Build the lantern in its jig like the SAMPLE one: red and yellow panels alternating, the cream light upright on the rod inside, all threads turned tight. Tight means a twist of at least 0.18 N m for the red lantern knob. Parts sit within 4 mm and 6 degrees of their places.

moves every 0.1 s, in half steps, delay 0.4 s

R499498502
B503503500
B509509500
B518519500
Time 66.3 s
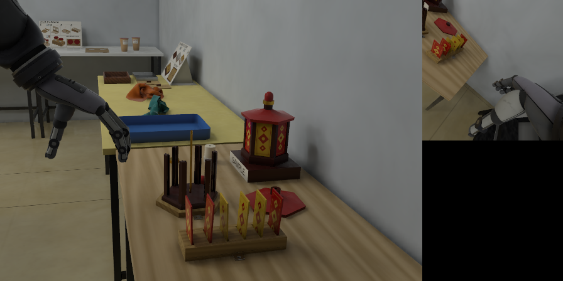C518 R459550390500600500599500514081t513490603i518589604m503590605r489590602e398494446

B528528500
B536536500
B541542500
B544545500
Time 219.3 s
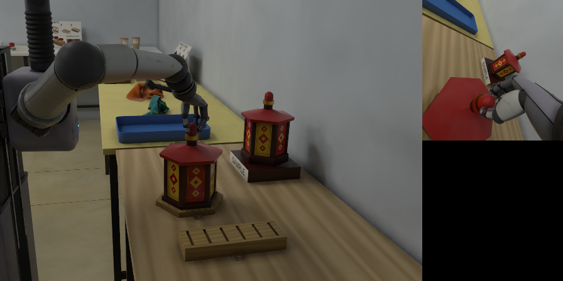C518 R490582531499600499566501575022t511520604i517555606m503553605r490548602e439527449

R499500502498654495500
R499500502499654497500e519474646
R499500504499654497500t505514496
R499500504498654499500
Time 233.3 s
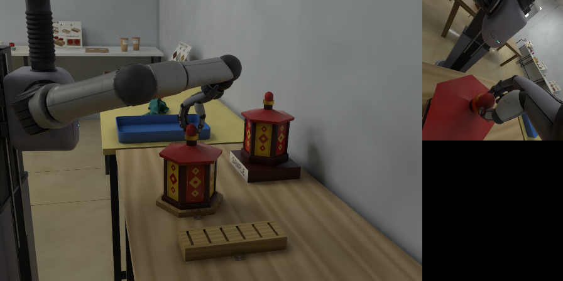C518 R489583531500600500409500542028t513519604i517559605m503560605r490559602e462541470

R499500502498506499500t500504499i500496499m500499499r500498500
R499500502498542499500t500509499i500493499m500499499
R499502502500586500500t501512498i500492498m500498498e470500433
R499500502501624498500t501510498
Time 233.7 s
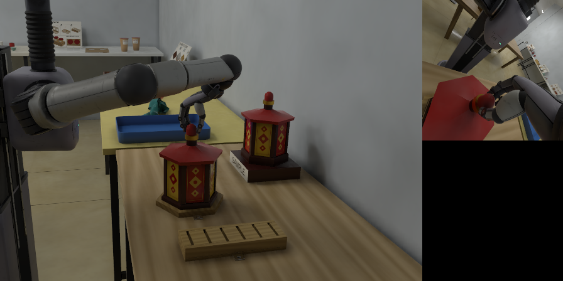C518 R489583531500600500408500540025t513519604i517558606m503554606r490551603e462541471

R497500501503642499500m500496499
R499500502502650501500t502511498i499492498r500499500
R499500502502652501500t503512497i499491498m500496499e423472415
R499500504504650500500t503514496i499490497
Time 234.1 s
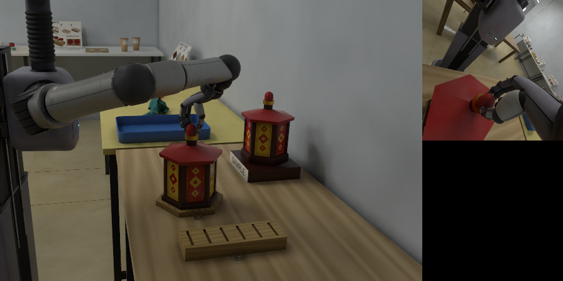C518 R489583531501600499416501555022t512520604i518556606m503554605r490549603e460541468

R499500504504648500500
R496500505505640498500
R496500505504634500500
R496500505503630499500
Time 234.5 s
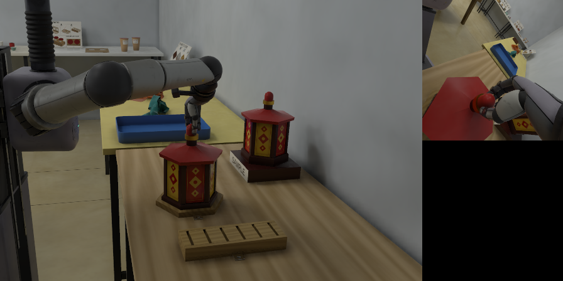C518 R490583531501600498479502598021t512521604i517556605m503553605r490549603e450538453

R499500504503630499500
R499500502501634498500e456388611
R500500500499640497500e478418616
R500500500499646497500t506515497
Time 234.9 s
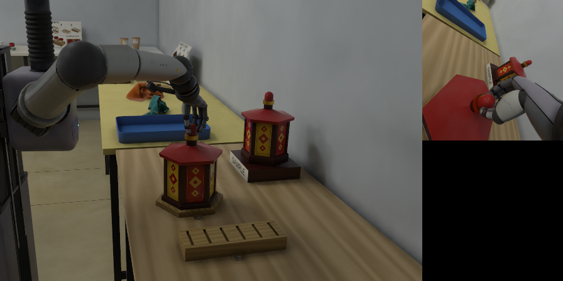C518 R490583531500600499553501585021t511520604i517555605m503553605r490548603e439526450

R501500503500650496500e502452642
R500500504498652495500
R500500504497654497500e517484648
R500500504497654497500
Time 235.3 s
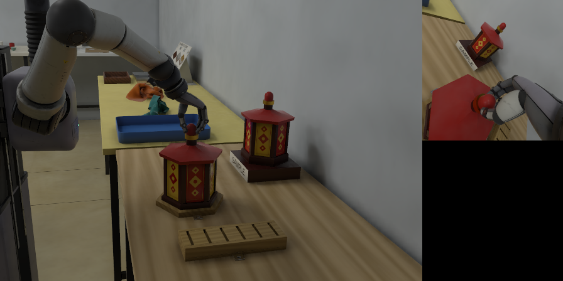C518 R489583531498600500595502531021t510521604i517555605m503553605r490548603e432509464

R499500504498654499500e532518623
R499500504498642499500t504510498i500494499m500498499
R498500506498600499500t501503500i500498500m500499500
R500500504497546501500t500499500i500501500m500501500r500501500
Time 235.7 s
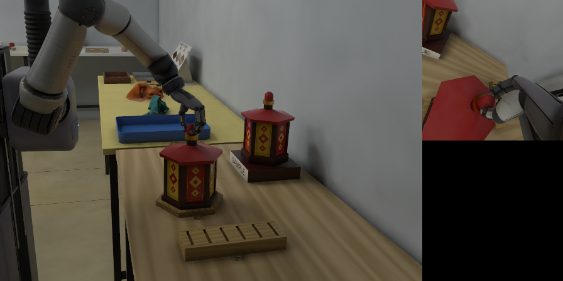C518 R490583530499600501588501453021t511520604i517555605m503553605r490548603e432502486

R500500504497474501500t500498500i500502500m500502500r500503500e496496488
R500500504497414501500t501497500i500503500m500503500r500504500
R500500504498374499500t501496500i500504500m500505500r500506500e471478412
R499498504500356500500t501495500i500506500m501510500r500510500
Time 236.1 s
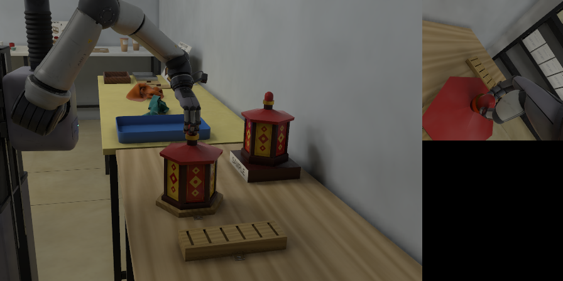C518 R489583530501600501532501405022t511520604i517556606m503553605r490548603e437505502

R497498503500350500500m501510499r500509500
R497498503500350500500t501498500m501505500r500510500e486512358
R497498503498350499500
R496500505500350500500e508558345
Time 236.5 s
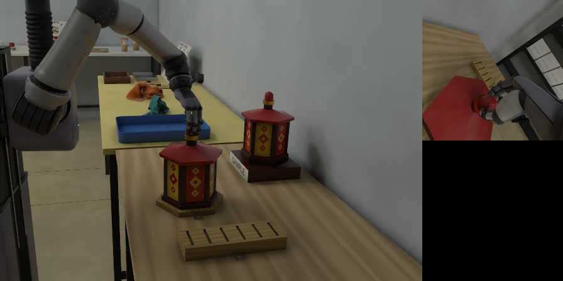C518 R490583531500600500556500417029t511517604i517559606m502558606r490552602e435503498

R496500505501356498500m500499500e516582350
R497500503501360498500e527604361
R499498502501366498500
R502498501501368498500
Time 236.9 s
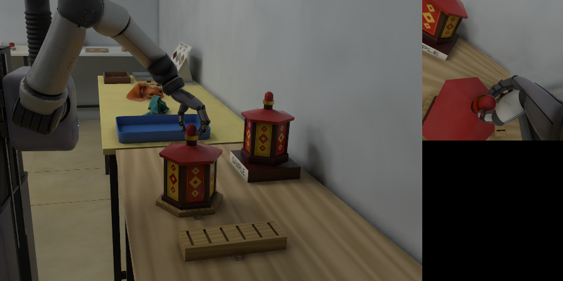C518 R490583531499600500599501483039t512514604i517564606m504566605r489564603e432504477

R502498501501366498500
R500498500501362498500
R500498500503358499500
R498498499503352499500e570574524
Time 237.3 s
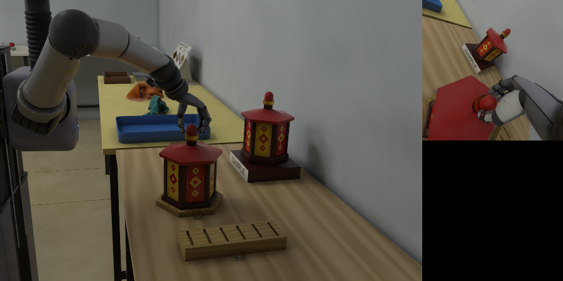C518 R489583531499600499583501556038t512514604i517564606m504565605r489565603e436517455

R497498501504350500500
R497498503504346500500
R497498503504346501500
R497498503502346501500
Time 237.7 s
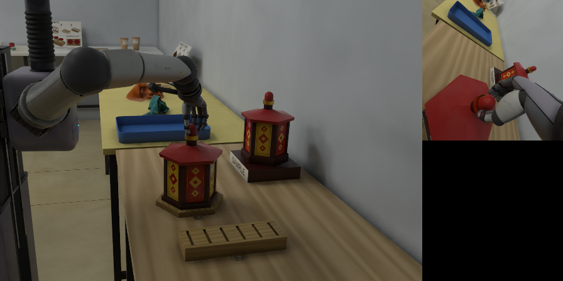C518 R489583531499600498526502597038t512514604i517564606m504565605r489565603e444533449

R497498503502368501500t500505500i501494500m500495500r500494500e557516599
R497498503500408500500
R497500501500450500500t500505500i500494500m500495500r500494500
Rt500504500i500494500m500495500r500494500
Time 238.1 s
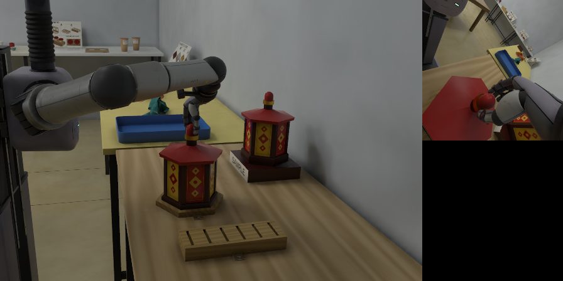C518 R489583531501600499449501586038t512514604i517564606m504565605r489565603e455540458

R497500501t500504500i500494500m500495500r500494500
Rt500504500i500498500m500495500r500494500
Rt500499500m500494500r500494500
Rm500494500r500494500
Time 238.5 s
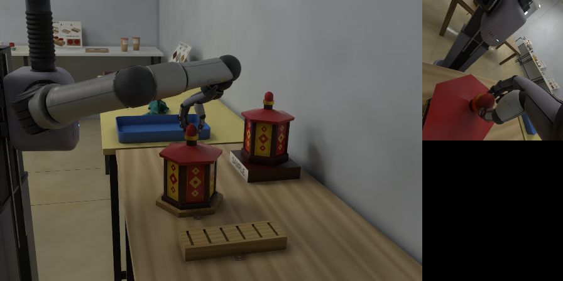C518 R489583531500600500410500543029t512518604i518558606m504560605r490559603e462542470

Ri500499499m500497500r500494499
R499500502500520500500t501507499i500494499m500499499r500498499
R500500500500562500500t501513498i500491498m500498498
R500500500500606500500
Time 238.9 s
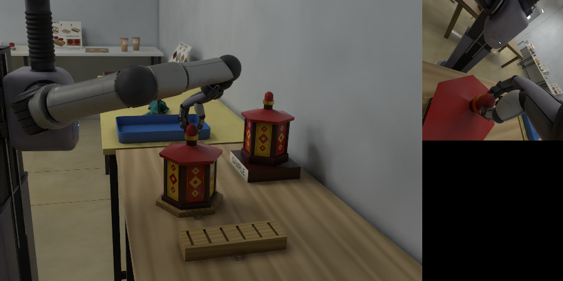C518 R489583531500600500409500541024t512519605i518557606m504554606r489552603e462542471

R500500500500634500500i499491498m500497499
R499500502500648500500t502512497i499490497m500496498r500499500e431484399
R499500502502652501500t503513497m500495498
R499500504504652500500t504515496i499489497
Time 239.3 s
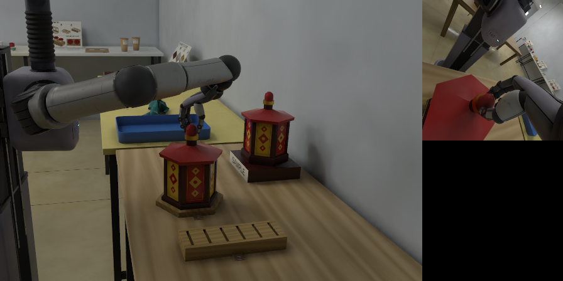C518 R489583531500600500410500545023t512519605i518556606m504553606r489548602e461542469

R499498504504650500500
R499498504504644500500
R496498505504638500500
R496498505505632498500e436386544
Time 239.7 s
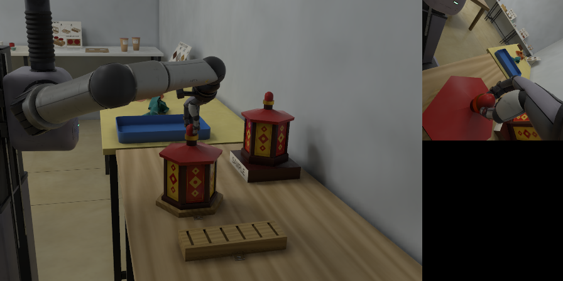C518 R489583531501600498468502595021t511521604i518555606m503553605r489548602e452539454

R496500505503630497500
R497500503501632496500e445378605
R499500504501636498500e459394624
R499500502501644498500e473414638
